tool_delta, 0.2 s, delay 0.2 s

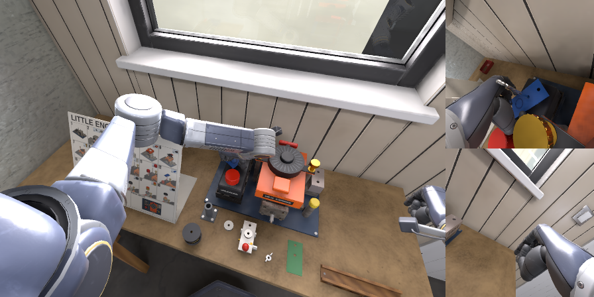R 489 498 231, 19 91 36, 39 -41 83, 0, tips 21 44 80, 17 48 125, 6 44 74, -10 40 66, -22 38 60. L 41 596 443, 0 100 0, 63 0 -77, 26, tips 17 -20 107, 16 -75 108, 6 -45 63, -10 -42 56, -22 -42 51. Base. Camera 686, 0 76 65, 100 0 0

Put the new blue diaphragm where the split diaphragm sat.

R500500500500500500500t500500500i499501500m500500501r500500500l500500500 L500500507500500500485t499490497i502512496m500501500r500501501l501501501 B500500500
